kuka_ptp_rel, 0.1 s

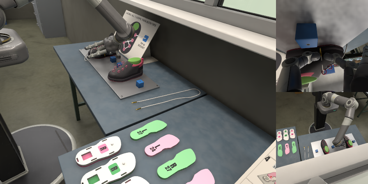R joints -14 63 -42 89 41 107 95, 616 38 49, -10 69 -72, -98 4 18, 9, tips 0 -17 158, 30 124 157, 0 15 160, -30 125 157. Torso joints 754. Base. Camera 51 -923 532, 56 59 -58, 76 -64 9

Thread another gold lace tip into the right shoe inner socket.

GRIP(1.7)
SET_thumb({thumb_x 0.0, thumb_y 1.2, thumb_z 0.1})
